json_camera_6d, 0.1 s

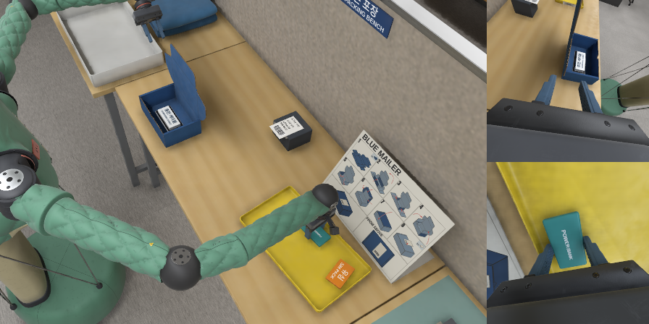R 249 238 1588, -2 61 79, -78 48 -39, 57. L -358 -515 1881, 38 92 7, -87 38 -32, 44. Base. Camera 1421, 1 -61 -79
{"right": {"position": [0.249, 0.238, 1.588], "rotation": [0.624, 0.627, -0.467, -0.781, 0.484, -0.394], "gripper": 0.057}, "left": {"position": [-0.358, -0.515, 1.881], "rotation": [0.327, -0.057, -0.943, -0.867, 0.379, -0.323], "gripper": 0.044}, "base": [0.000, 0.000, 0.000]}

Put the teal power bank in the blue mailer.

{"right": {"position": [0.249, 0.230, 1.577], "rotation": [0.624, 0.626, -0.468, -0.781, 0.485, -0.392], "gripper": 0.045}, "left": {"position": [-0.358, -0.515, 1.881], "rotation": [0.327, -0.056, -0.943, -0.867, 0.379, -0.323], "gripper": 0.044}, "base": [0.000, 0.000, 0.000]}
